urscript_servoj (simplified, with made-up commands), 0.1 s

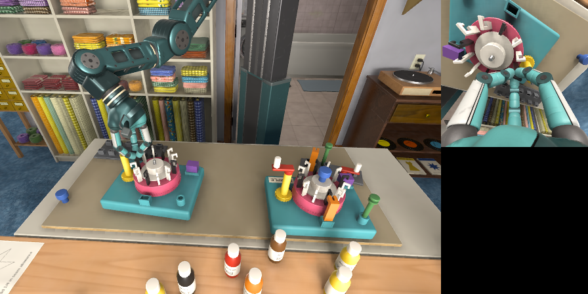R joints -23 46 47 38 -109 71, 519 253 149, 1 1 -100, 76 -66 0, 1, tips 0 -8 152, 8 5 152, -8 4 152. Torso joints 839. Base. Camera 570 830 559, -39 -70 -59, -87 49 0
servoj([-0.3971, 0.7983, 0.8266, 0.6561, -1.8964, 1.2381])
rq_move(253)
set_thumb([0.000, -0.008, 0.152])
set_index([0.008, 0.005, 0.152])
set_middle([-0.008, 0.004, 0.152])
set_torso([0.839])
set_base([0.000, 0.000, 0.0000])

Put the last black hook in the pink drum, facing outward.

servoj([-0.3978, 0.8061, 0.7674, 0.6464, -1.8546, 1.2055])
rq_move(255)
set_thumb([0.000, -0.001, 0.148])
set_index([-0.004, 0.000, 0.145])
set_middle([0.004, -0.001, 0.146])
set_base([0.000, 0.000, 0.0003])
